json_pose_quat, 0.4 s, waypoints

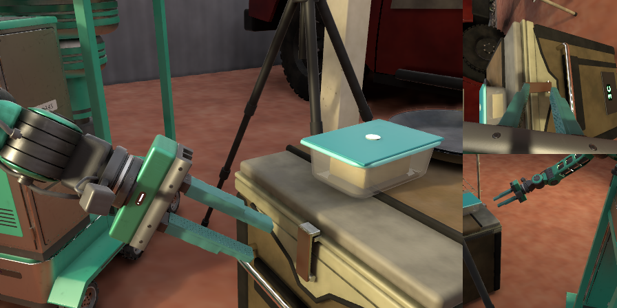R 552 772 529, -30 81 -50, 18 -47 -87, 39. Camera 975 880 821, -88 -28 -38, -30 96 -2
{"arm": {"position": [0.552, 0.772, 0.529], "rotation": [0.493, -0.852, -0.157, 0.086], "gripper": 0.039}}

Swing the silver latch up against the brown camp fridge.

{"arm": {"position": [0.584, 0.723, 0.545], "rotation": [0.493, -0.851, -0.158, 0.089], "gripper": 0.118}}
